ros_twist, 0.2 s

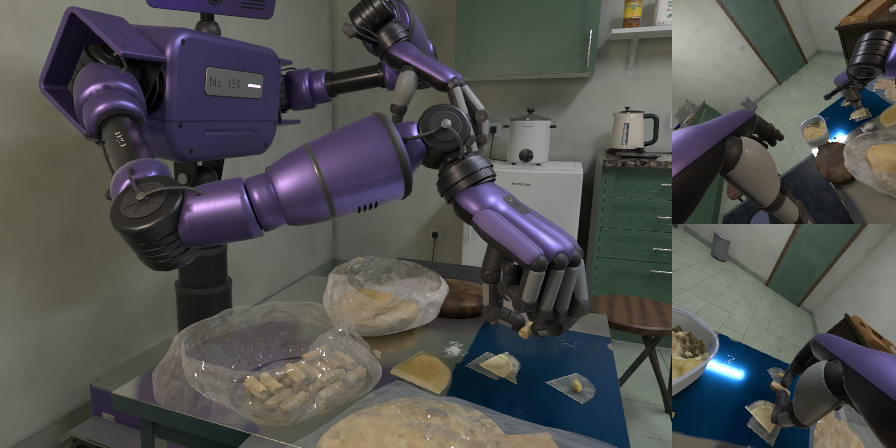R 965 -400 763, -1 0 -100, 97 -26 0, 0, tips 29 65 194, 31 100 197, 12 78 113, -17 74 101, -38 72 91. L 714 -53 1030, 0 0 -100, -100 0 0, 168, tips 26 19 216, 37 -182 218, 7 -183 219, -22 -184 213, -49 -181 180. Camera 1002 -1200 1090, -40 89 -20, 91 41 0

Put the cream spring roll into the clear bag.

right_twist: {linear: {x: 0.000, y: 0.000, z: 0.000}, angular: {x: 0.00, y: 0.00, z: 0.00}}
right_gripper: {position: 0.000}
right_thumb: {thumb_x: 0.000, thumb_y: 0.000, thumb_z: 0.000}
right_index: {index_x: 0.000, index_y: 0.000, index_z: 0.000}
right_middle: {middle_x: 0.000, middle_y: 0.000, middle_z: 0.000}
right_ring: {ring_x: 0.000, ring_y: 0.000, ring_z: 0.000}
right_little: {little_x: 0.000, little_y: 0.000, little_z: 0.000}
left_twist: {linear: {x: 0.000, y: 0.000, z: 0.000}, angular: {x: 0.00, y: 0.00, z: 0.00}}
left_gripper: {position: 0.168}
left_thumb: {thumb_x: 0.000, thumb_y: 0.000, thumb_z: 0.000}
left_index: {index_x: 0.000, index_y: 0.000, index_z: 0.000}
left_middle: {middle_x: 0.000, middle_y: 0.000, middle_z: 0.000}
left_ring: {ring_x: 0.000, ring_y: 0.000, ring_z: 0.000}
left_little: {little_x: 0.000, little_y: 0.000, little_z: 0.000}
